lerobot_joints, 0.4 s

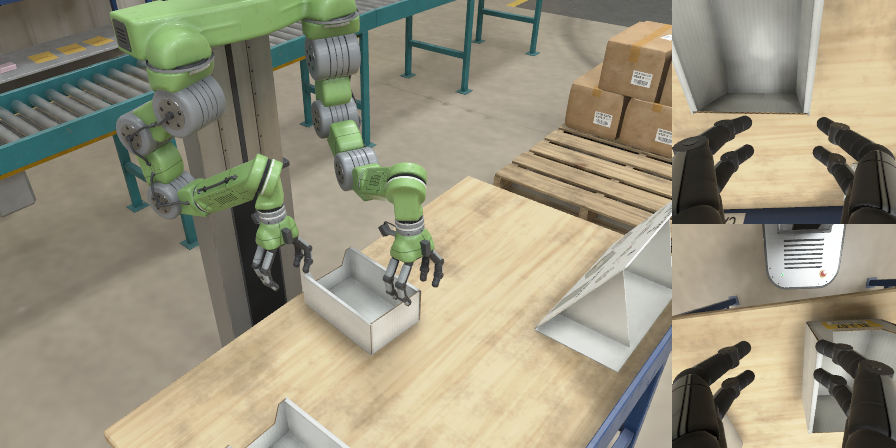R joints -19 -60 59 120 118 148 49, 274 -137 950, 13 2 -99, 1 100 2, 71, tips 19 -44 146, 18 43 145, -18 43 145, -18 -43 145. L joints -22 -3 55 67 120 144 53, 515 36 951, 14 -1 -99, 1 100 0, 71, tips 19 44 146, 18 -43 145, -18 -43 145, -18 43 145. Torso joints 745. Base. Camera 1193 -727 1839, -64 52 -57, 66 75 -5
{"right_j1.pos": -19.3, "right_j2.pos": -60.1, "right_j3.pos": 59.5, "right_j4.pos": 120.5, "right_j5.pos": 118.2, "right_j6.pos": 147.9, "right_j7.pos": 49.0, "right_grip.pos": 56, "right_thumb_x.pos": 18.7, "right_thumb_y.pos": -44.2, "right_thumb_z.pos": 146.3, "right_index_x.pos": 18.4, "right_index_y.pos": 43.0, "right_index_z.pos": 145.4, "right_middle_x.pos": -18.4, "right_middle_y.pos": 42.7, "right_middle_z.pos": 145.3, "right_ring_x.pos": -18.4, "right_ring_y.pos": -43.5, "right_ring_z.pos": 144.9, "left_j1.pos": -21.7, "left_j2.pos": -2.9, "left_j3.pos": 54.5, "left_j4.pos": 66.7, "left_j5.pos": 120.4, "left_j6.pos": 143.9, "left_j7.pos": 53.0, "left_grip.pos": 57, "left_thumb_x.pos": 18.6, "left_thumb_y.pos": 43.9, "left_thumb_z.pos": 146.3, "left_index_x.pos": 18.4, "left_index_y.pos": -43.4, "left_index_z.pos": 145.0, "left_middle_x.pos": -18.4, "left_middle_y.pos": -43.3, "left_middle_z.pos": 144.9, "left_ring_x.pos": -18.4, "left_ring_y.pos": 42.9, "left_ring_z.pos": 145.1, "t1.pos": 744.8, "forward.pos": 0.0, "left.pos": 0.0, "turn_left.pos": 0.0}

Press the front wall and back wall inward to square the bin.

{"right_j1.pos": -0.8, "right_j2.pos": -58.6, "right_j3.pos": 66.3, "right_j4.pos": 112.7, "right_j5.pos": 120.4, "right_j6.pos": 146.8, "right_j7.pos": 32.3, "right_grip.pos": 56, "right_thumb_x.pos": 18.7, "right_thumb_y.pos": -43.2, "right_thumb_z.pos": 145.3, "right_index_x.pos": 18.4, "right_index_y.pos": 42.9, "right_index_z.pos": 145.5, "right_middle_x.pos": -18.4, "right_middle_y.pos": 42.6, "right_middle_z.pos": 145.4, "right_ring_x.pos": -18.4, "right_ring_y.pos": -43.5, "right_ring_z.pos": 145.1, "left_j1.pos": -10.6, "left_j2.pos": -19.4, "left_j3.pos": 64.7, "left_j4.pos": 75.2, "left_j5.pos": 118.1, "left_j6.pos": 148.3, "left_j7.pos": 38.8, "left_grip.pos": 55, "left_thumb_x.pos": 18.5, "left_thumb_y.pos": 42.2, "left_thumb_z.pos": 145.8, "left_index_x.pos": 18.4, "left_index_y.pos": -43.6, "left_index_z.pos": 145.0, "left_middle_x.pos": -18.4, "left_middle_y.pos": -42.9, "left_middle_z.pos": 144.6, "left_ring_x.pos": -18.4, "left_ring_y.pos": 42.8, "left_ring_z.pos": 145.0, "t1.pos": 744.8, "forward.pos": 0.1, "left.pos": -0.1, "turn_left.pos": 0.0}
